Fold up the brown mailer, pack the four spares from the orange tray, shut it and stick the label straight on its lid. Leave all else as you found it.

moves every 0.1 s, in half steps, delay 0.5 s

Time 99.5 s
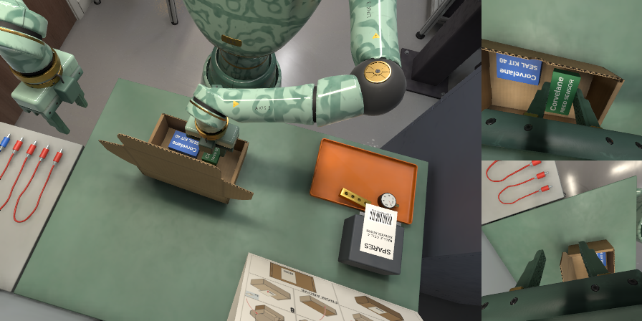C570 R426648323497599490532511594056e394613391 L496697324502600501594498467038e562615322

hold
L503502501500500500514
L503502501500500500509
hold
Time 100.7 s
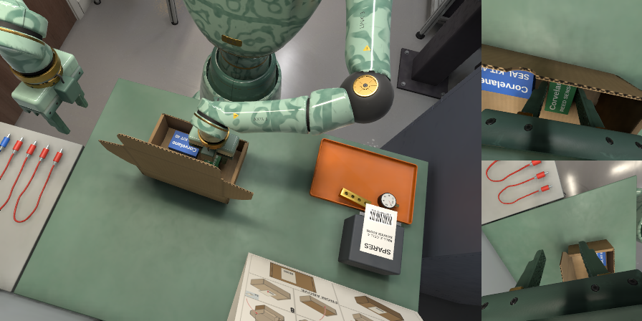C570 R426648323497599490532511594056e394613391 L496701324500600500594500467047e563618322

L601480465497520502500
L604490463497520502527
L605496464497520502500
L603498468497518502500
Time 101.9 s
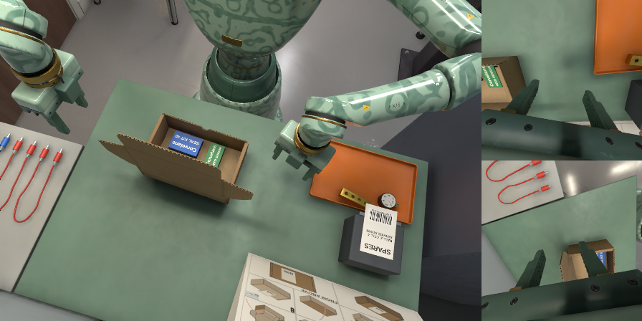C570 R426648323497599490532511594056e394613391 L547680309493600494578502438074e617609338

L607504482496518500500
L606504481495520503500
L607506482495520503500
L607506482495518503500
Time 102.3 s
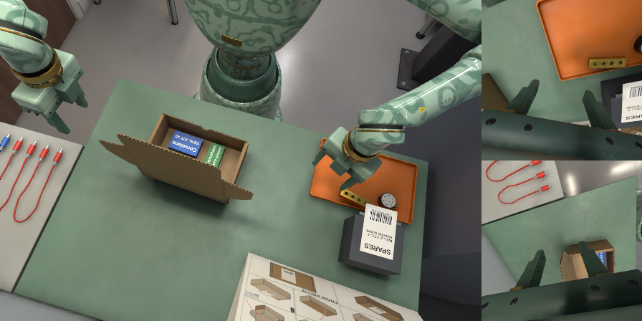C570 R426648324497599490532511594056e394613391 L571681305489599492568502427074e632611353

L606506481497514502500
L600504482497510499500
L563502491
L522500498
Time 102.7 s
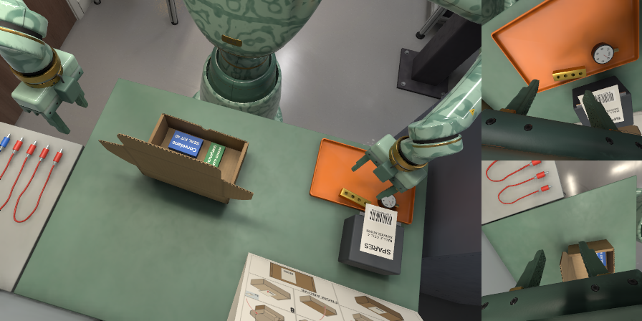C570 R426648323497599490532511594056e394613391 L594682301486599491557501418074e639612365

hold
hold
hold
hold
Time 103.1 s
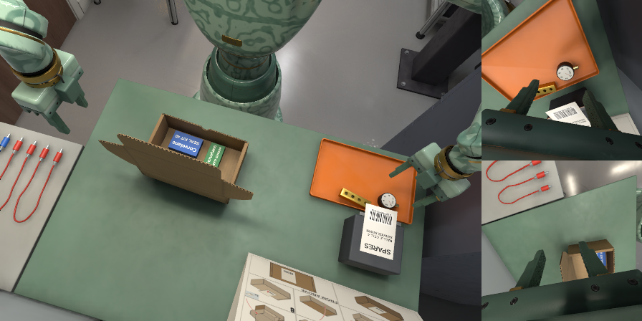C570 R426648323497599490532511594056e394613391 L613683298484598491551500414074e641611370

L496534498498500501485
L492568495
L489584493
L489580493
L491560496
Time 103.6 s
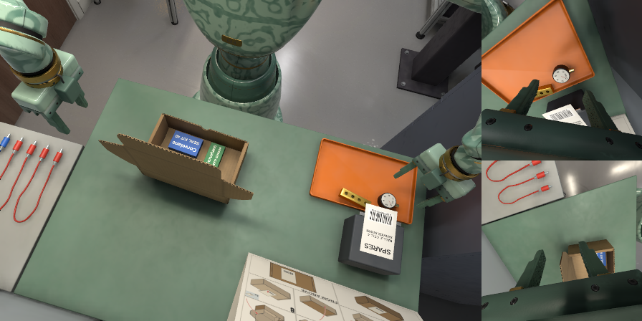C570 R426648323497599490532511594056e394613391 L613683298484598491551500414074e641611370

L494536499
L496516500
L498506501501500502500
L500500500
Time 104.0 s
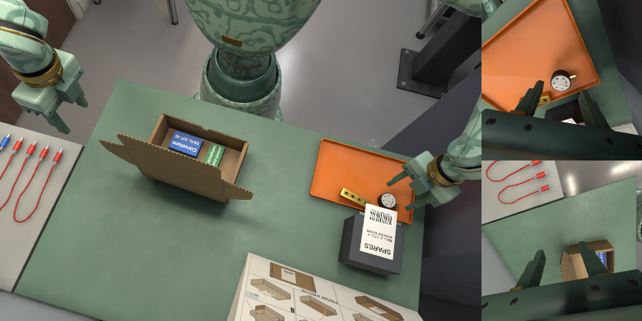C570 R426648323496599490532511594056e394613391 L612697296484598490551500414059e639614364

L500498500500500500460
L500498500499500498460
L500498500500500500460
L500498500498500501490
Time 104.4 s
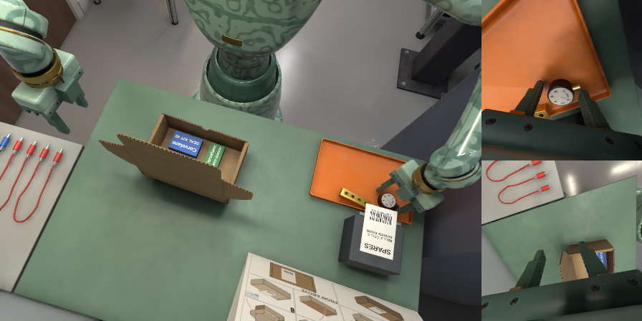C570 R426648323497599490532511594056e394613391 L610704296484598490551500414059e637615362

L501494502498500501490
L506466506500500500490
L511440507
L509452506
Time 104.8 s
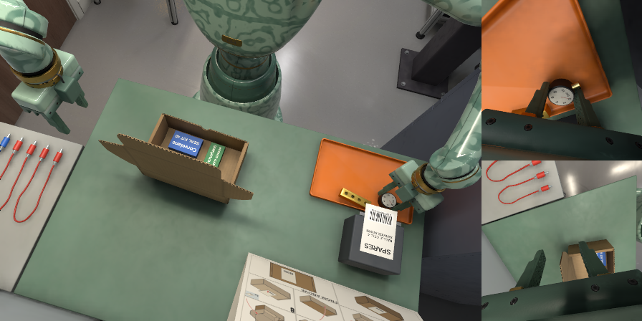C570 R426648323497599490532511594056e394613391 L611704296484598490551500414041e637615362

hold
L500498500
hold
L498492504
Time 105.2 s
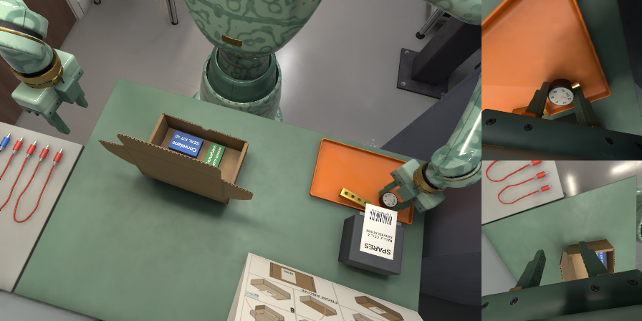C570 R426648323497599490532511594056e394613391 L611699296483598490551500414041e639613365

L489458516
L476426529
L452422533
L427438527
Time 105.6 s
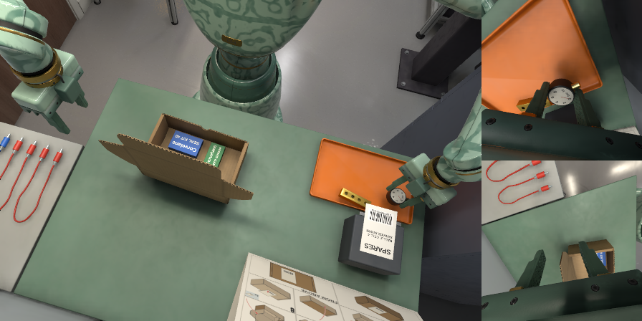C570 R426648323497599490532511594056e394613391 L612695297483598490551500414041e640613366

L408466515503490501500
L397486508503480501500
L393496506500474500500
L393498506498474501500
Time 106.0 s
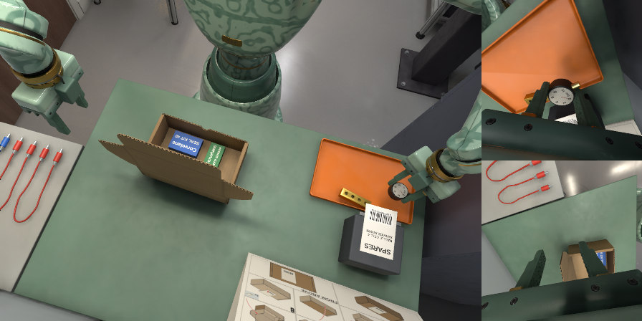C570 R426648323497599490532511594056e394613391 L608685300484598489551499414041e642611372

L394498505499474503500
L393498503501474502500e457504432
L396498504501474502500
L396496504501474502500
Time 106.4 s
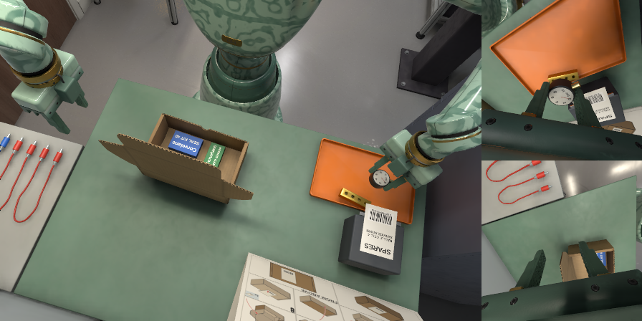C570 R426648323496599490532511594056e394613391 L588679303485598489559500419041e639612364

L394498505501474502500
L394498505500474500500
L397498506500476500500
L397498508499474503500
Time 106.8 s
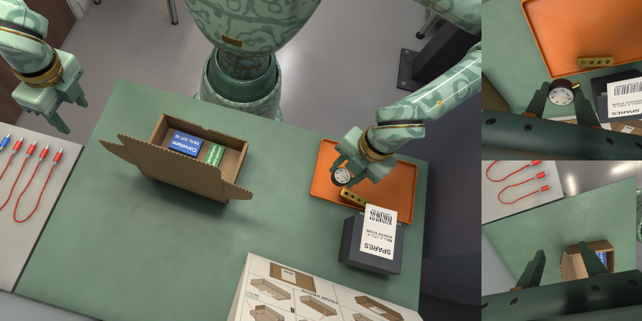C570 R426648323496599490532511594056e394613391 L566679304487598486574500432041e630613350

L397498513499474503500
L396498516500476500500
L397498520500484500500
L398500522498492501500
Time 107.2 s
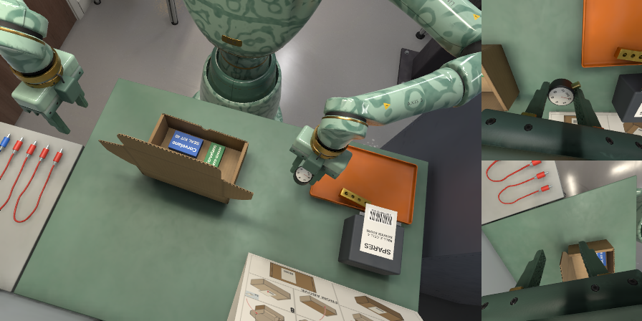C570 R426648323496599490532511594056e394613391 L543679304491598484585500448041e613614335

L401506522499496503500
L405520517
L426550506
L452576495
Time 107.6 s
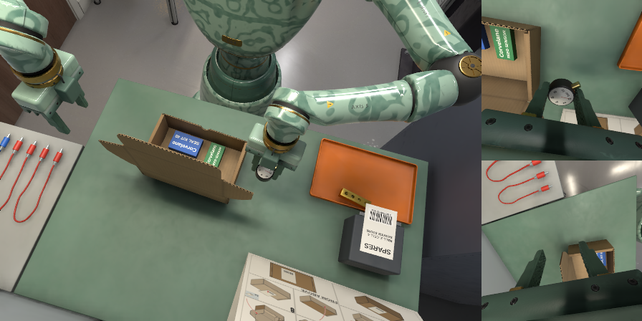C570 R426648323496599490532511594056e394613391 L520679307494598482593499464041e592613325

L475586487
L490582485
L500564488
L500542493
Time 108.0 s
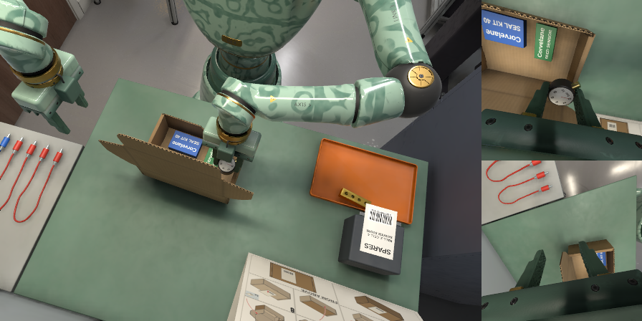C570 R426648324497599490532511594056e394613391 L498685310494598482594499467041e572616322

L501520494
hold
hold
hold
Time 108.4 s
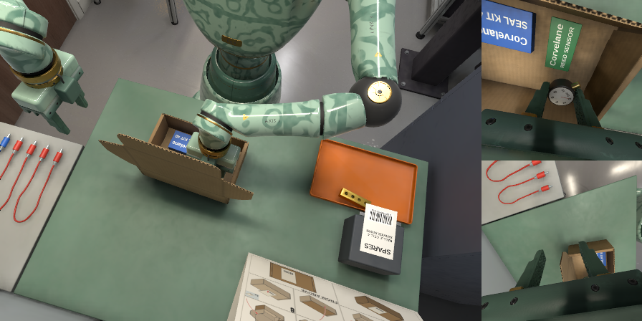C570 R426648323496599490532511594056e394613391 L494700308494598482594500467041e567627323

hold
hold
L501500502500500500514
L501500502500500500509
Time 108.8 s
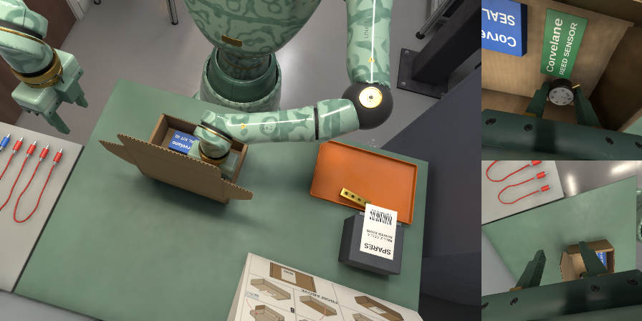C570 R426648323497599490532511594056e394613391 L494704307493598482594500466041e567629324

hold
hold
L503474505e502478496
L506432513e511452491
L514404519
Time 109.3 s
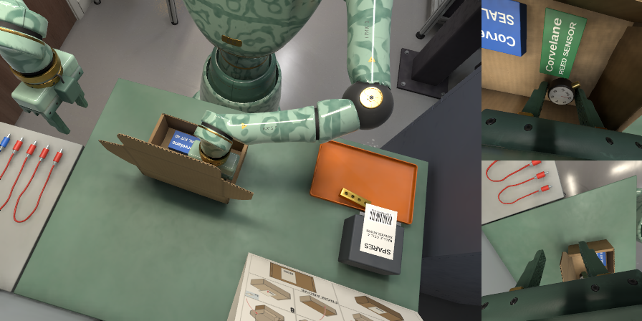C570 R426648323497599490532511594056e394613391 L495704307493598482594500466055e567629324

L527402521502502499500
L552418515502504499500
L579446509502504499500
L599470504500506500540
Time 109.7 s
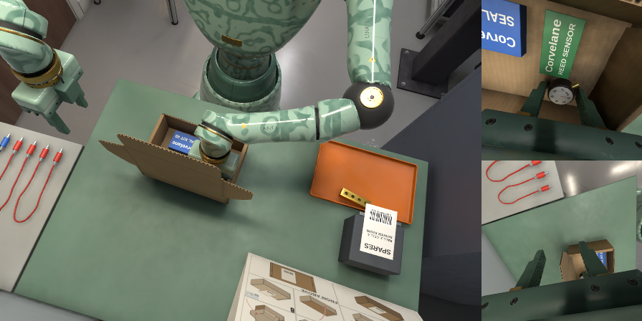C570 R426648323497599490532511594056e394613391 L495700308493598482594500466050e568624323

L608486498499506498540
L611496496501506497540
L610498495502506499526
L606500492502504499500
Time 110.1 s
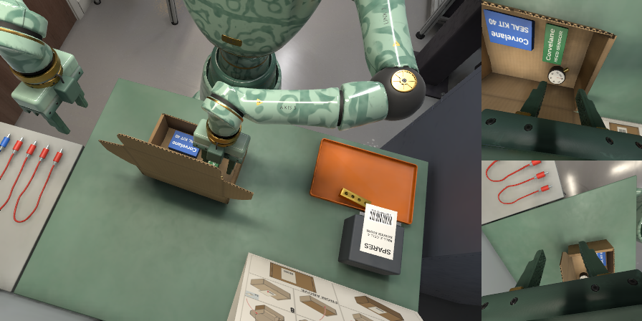C570 R426648323497599490532511594056e394613391 L505681311493598482593500464050e581613322

L609504488501504497500
L607508487499506498500
L606508485500506500500
L606508485502506499500
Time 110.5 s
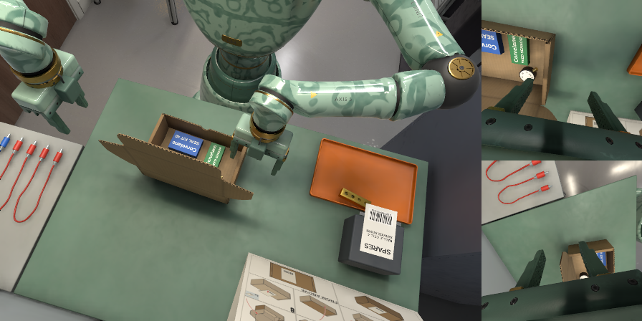C570 R426648323497599490532511594056e394613391 L525679310492598482592500460106e604613330

L605506483
L604508482499504498500
L606508481499506498500
L607508482
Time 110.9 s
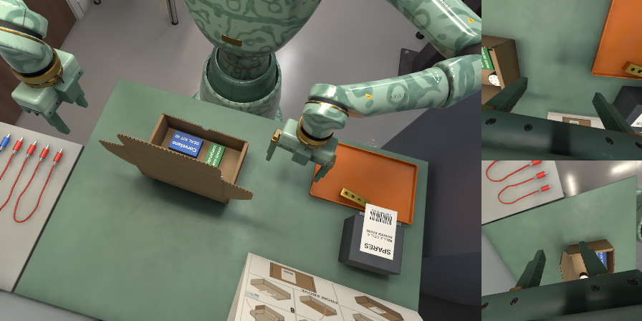C570 R426648323497599490532511594056e394613391 L551680307491598482590500456109e623614343

L607508482500504500500
L581506487
L542502495
hold
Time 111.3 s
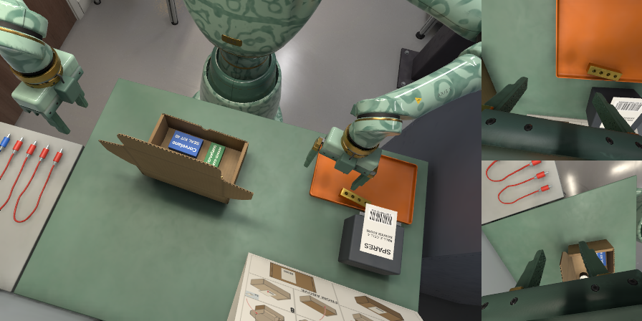C570 R426648323497599490532511594056e394613391 L574682304491598483588500453109e634613357

hold
hold
hold
L497534495500500500484
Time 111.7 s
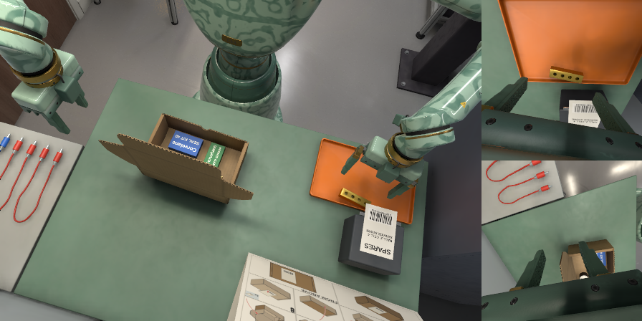C570 R426648324497599490532511594056e394613391 L591683301490598484587501451109e639612366

L494570490
L493584488
L494576487
L495560492
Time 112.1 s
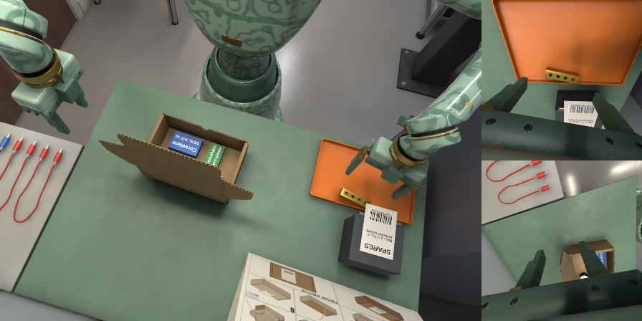C570 R426648323497599490532511594056e394613391 L591683301490598483587500451109e639612366

L497538495
L499516498
hold
hold
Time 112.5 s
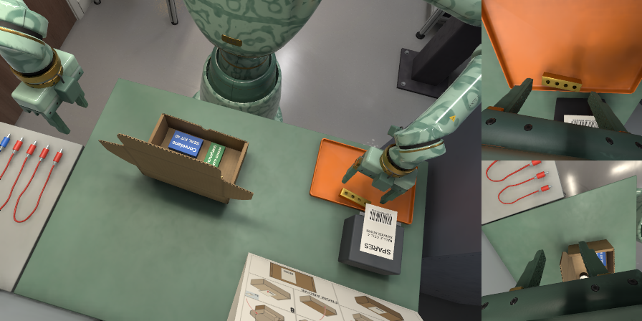C570 R426648323497599490532511594056e394613391 L590697299491598484587500451093e636615359

L501500502500502500460
L500500500500502500460
L500498500500500500460
L498498501498498501490
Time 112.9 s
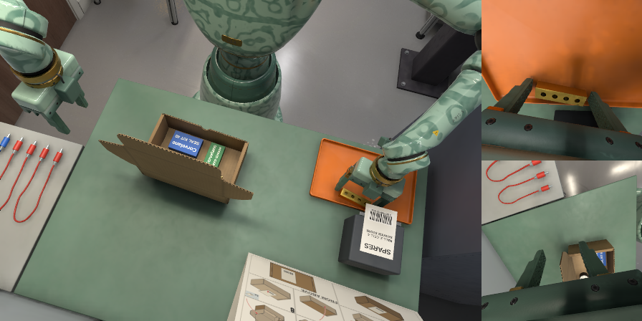C570 R426648323497599490532511594056e394613391 L589704298491598484587500451093e635617358

L499492503498500501490
L504466507500500500490
L506440510
L506450510
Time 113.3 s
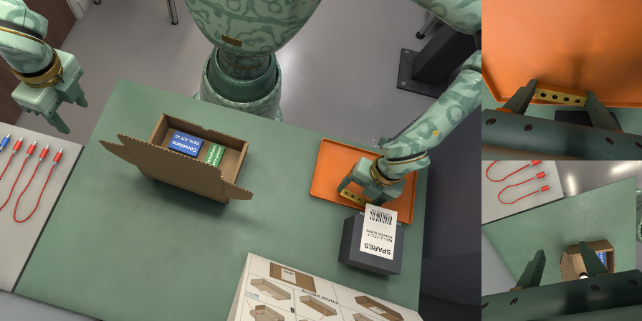C570 R426648323497599490532511594056e394613391 L589704298491598484587500450080e634617357

hold
hold
hold
L498496501
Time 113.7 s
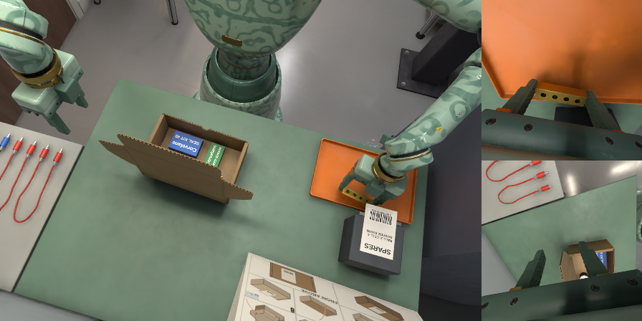C570 R426648323497599490532511594056e394613391 L590698299490598483587500451080e636615360

hold
hold
hold
L489458516
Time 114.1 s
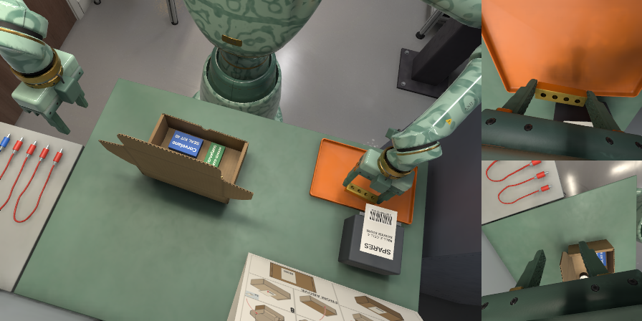C570 R426648323497599490532511594056e394613391 L590695299490598484587500451080e637614361

L474420530
L450418534
L426440525
L408468511500498500500e468498445
L398486503500496500500
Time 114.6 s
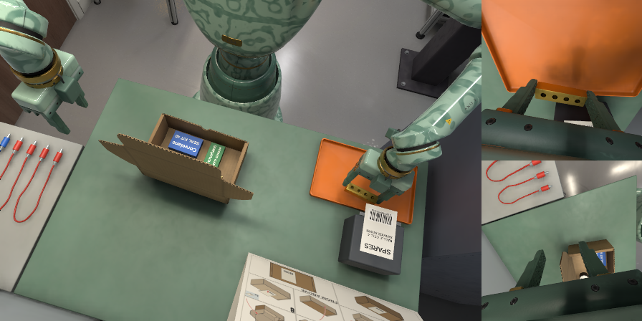C570 R426648323497599490532511594056e394613391 L590695300490598484587500451080e638614362

L396494499500494500500
L394496501501494502500
L394496501500494500500
L392496502498494501500
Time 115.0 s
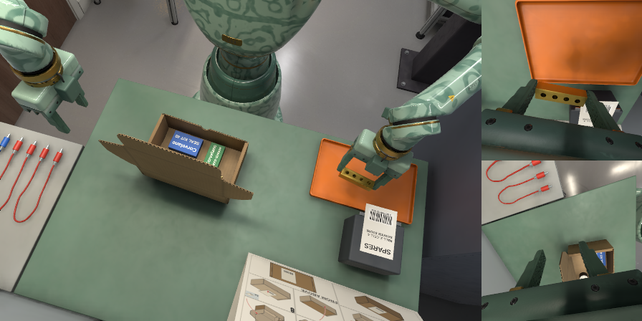C570 R426648324496599490532511594056e394613391 L577680305490598483587500451080e635612358

L393498503498494501500
L397496508501494502500
L396496516501494502500
L397496524498494501500
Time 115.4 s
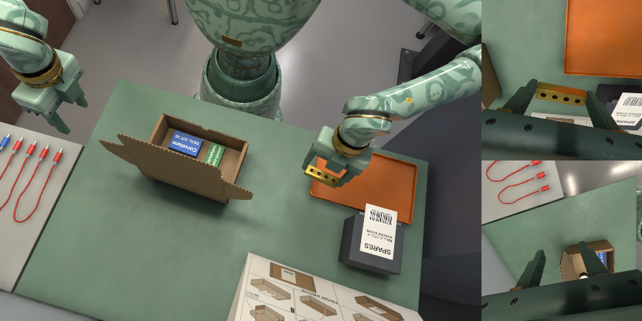C570 R426648323496599490532511594056e394613391 L555679305492598483589500455080e622613342

L399498531498494501500e406490463
L401498534500494500500
L402496536501494502500
L401496534499496503500
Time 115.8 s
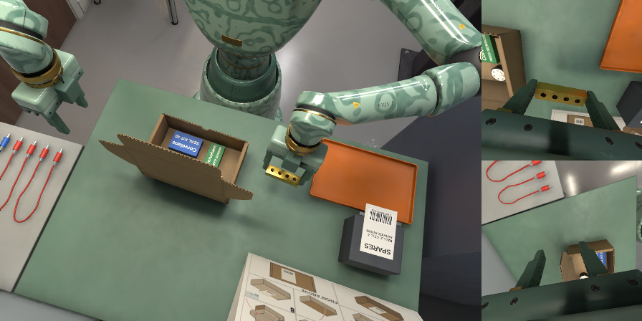C570 R426648323496599490532511594056e394613391 L532679306493598483591500460080e603614329

L399496535
L400498537500498500500
L401506534
L408520527
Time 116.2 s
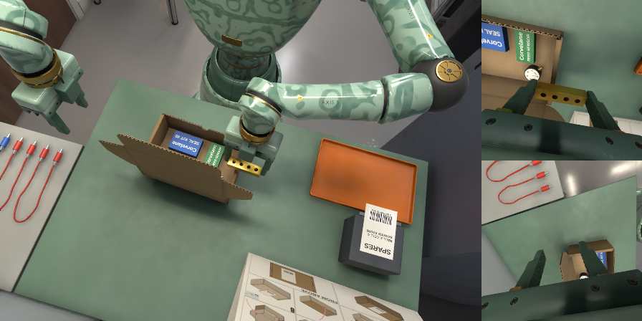C570 R426648323496599490532511594056e394613391 L507679313494598482594500465080e582612322

L429548514
L453574501
L475586490
L490580485
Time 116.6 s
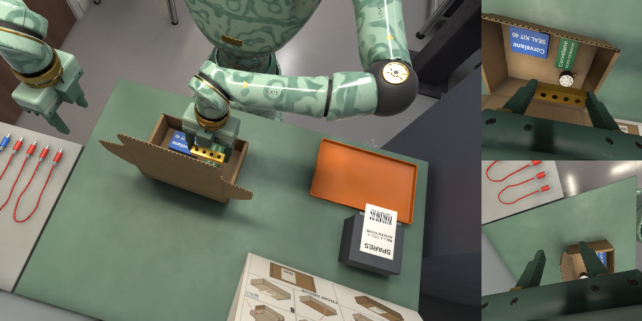C570 R426648323496599490532511594056e394613391 L485680320494598482594499467080e559612322

L497562488
L500542493
L501520494
hold
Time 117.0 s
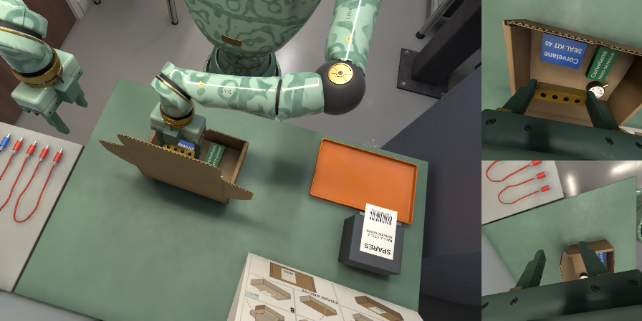C570 R426648323497599490532511594056e394613391 L474694321494598482594499466080e547622326

hold
hold
hold
R528498485505500492484 L501500502
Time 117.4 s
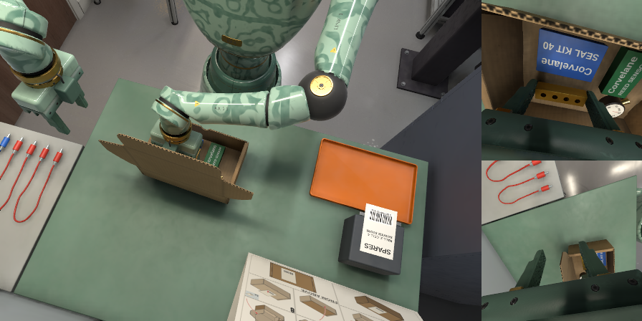C570 R426648323497599490532511594056e394613391 L473704319494598482594500466080e545628327

R552498467508500483500 L501502502500500500514
R566498458508500483500 L503502501500500500509
R559498463507500484500 L503494501
R538498478 L501456502
L501416502
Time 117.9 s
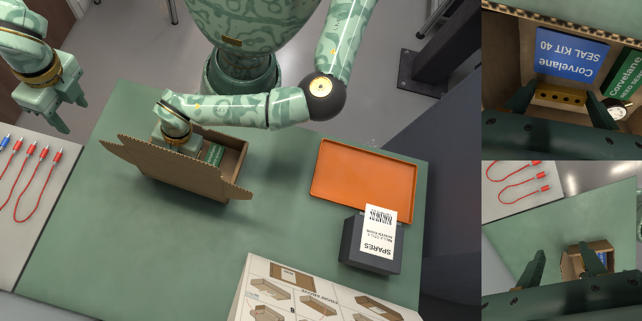C570 R426648323497599490533510594056e396613389 L473704319494598482594500466080e546629327

L506400501500504500500
L511408503500510500500
R500498500 L516426499501522497500
L522442498501532497460
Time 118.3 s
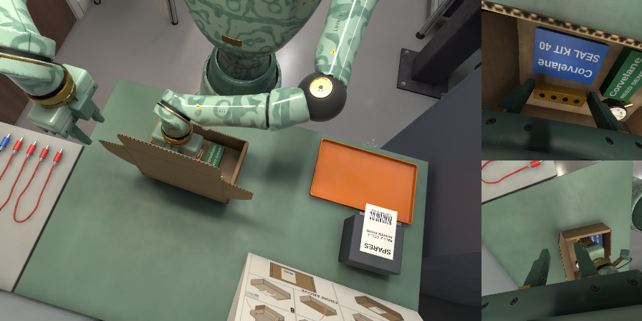C570 R439648315509600497533500594040e404612380 L473703319494598482594500466089e546627327

L529450498501536497460
L537456495501538497460
L542462495501538497485
L545466496501536497500
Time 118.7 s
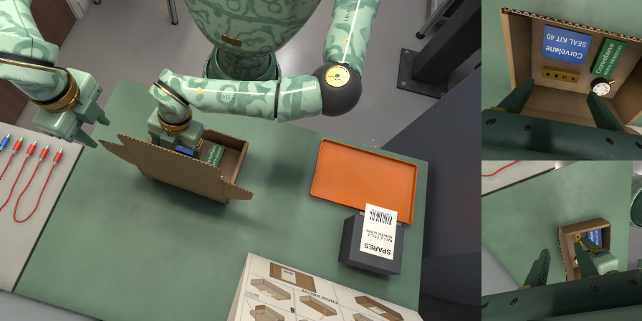C570 R440648315509599496533500594040e404612380 L475684319492598482592500461089e550615324

L546468495501536497500
L546472495501536494500
L546472495501536494500
L546472495501536497500
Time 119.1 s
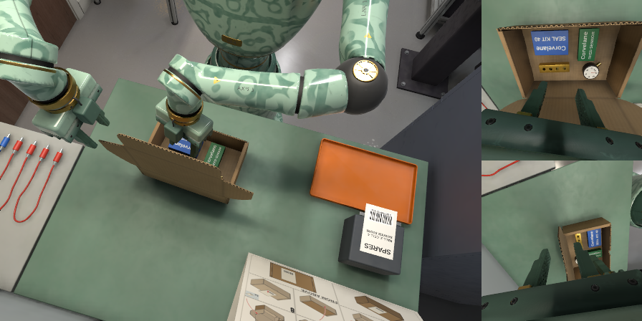C570 R440648315510599496533501594040e404612380 L481674318489598485578499438040e560611322

L546470495501536497500
L546470495501536497500
L548470493501536497500
L548470493501536497500
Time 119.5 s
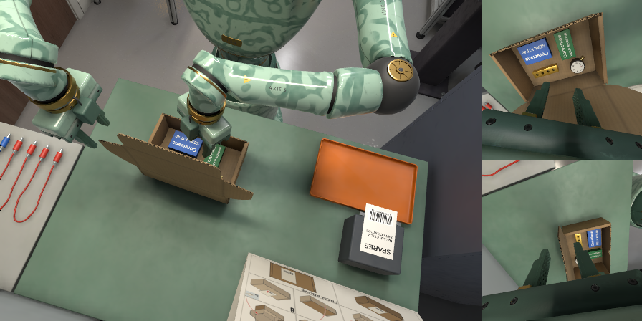C570 R440648315509599496533501594040e404612380 L491667316488599489559498419040e571610321

L546470495500536496500
L546472495501536494500
L544472491502536496500
L543472485501536497500
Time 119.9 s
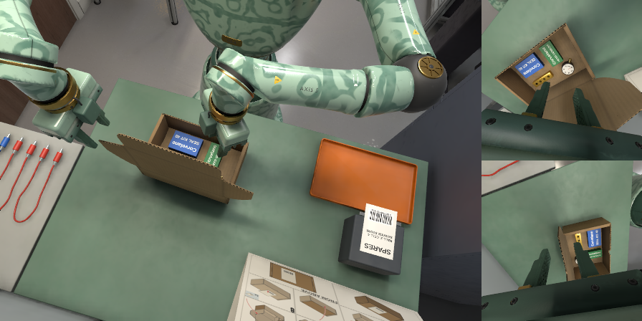C570 R440648315510599496533501594040e404612380 L501661315486599493535498406040e582608322

L536474475501536497500
L530478465501536497500
L514484455501536497500
L502492447500534496500
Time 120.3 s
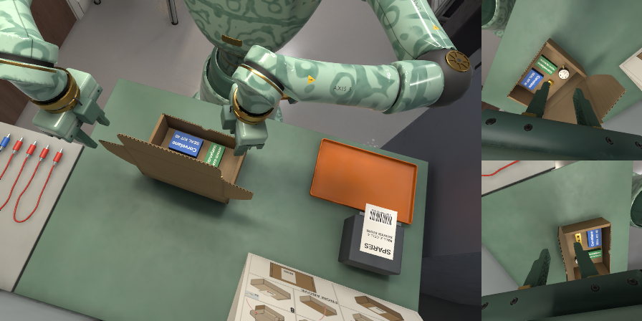C570 R440648315510599496533501594040e404612380 L511655313487599497508498400040e590607324

L489498429501524497500
L480502420499512498500
L486502447
L494500480
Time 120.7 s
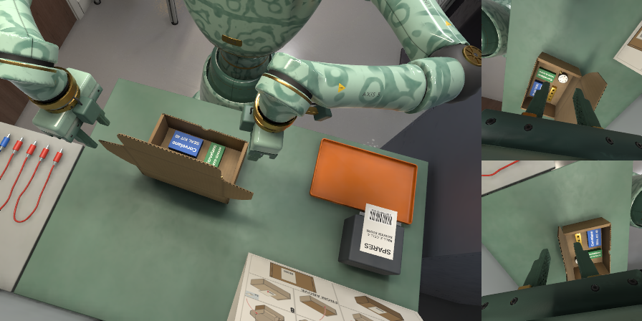C570 R440648315509599496533501594040e404612380 L518650307488599502481499402040e593607325

hold
hold
R502522499500498500497 L498522494498496501497
R503546498 L499544487
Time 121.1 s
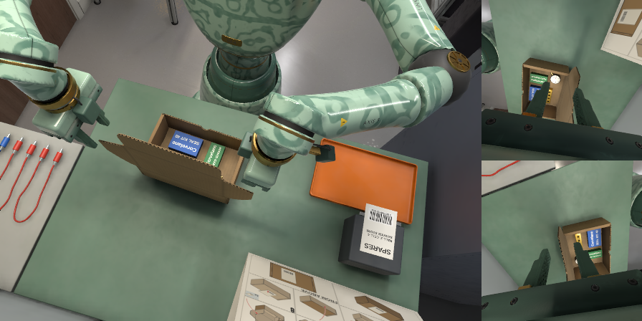C570 R440648315509599496533501594040e404612380 L516650292490599504466501406040e584608323

R506556498500500500497 L498554489500496500497
R507550500500500500500 L495550496500496500500
R504530502500500500497 L497530502498498501497
R501510502 L499510503
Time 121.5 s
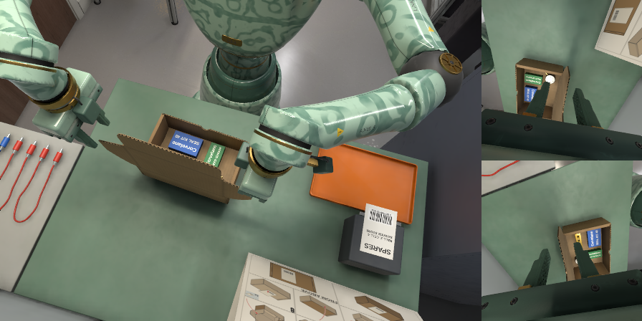C570 R440648315509599496533501594039e404613380 L516650291490599503466500406039e584609323

hold
R500498500500500500497 L501500502500498500497
hold
R501498502500500500497 L500498500500500500497
